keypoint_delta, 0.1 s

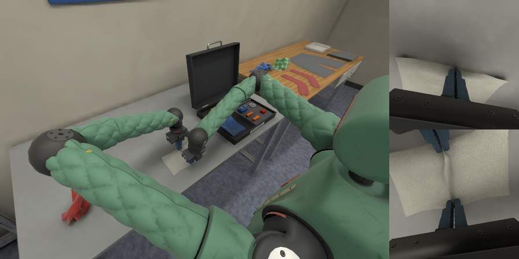R 12 753 550, -11 99 13, 77 0 63, 5. L -57 753 639, 11 99 -13, 77 0 63, 2. Base. Camera 772, 3 69 72, 100 -4 0

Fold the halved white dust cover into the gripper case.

R500480501504501502497501496 L501480499496499498503499504 B500500500
